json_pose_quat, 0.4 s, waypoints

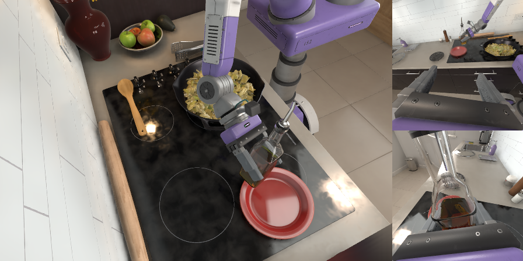R 498 -519 148, 89 15 -43, 27 -94 23, 61. L 434 78 322, 18 -91 -38, -94 -5 -33, 94. Camera 657 -731 670, -52 17 -84, 40 91 -7
{"right": {"position": [0.498, -0.519, 0.148], "rotation": [0.024, 0.828, 0.176, 0.533], "gripper": 0.061}, "left": {"position": [0.434, 0.078, 0.322], "rotation": [0.267, 0.536, -0.636, 0.487], "gripper": 0.094}}

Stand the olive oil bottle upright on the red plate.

{"right": {"position": [0.561, -0.492, 0.114], "rotation": [-0.063, 0.836, 0.117, 0.532], "gripper": 0.051}, "left": {"position": [0.434, 0.079, 0.322]}}
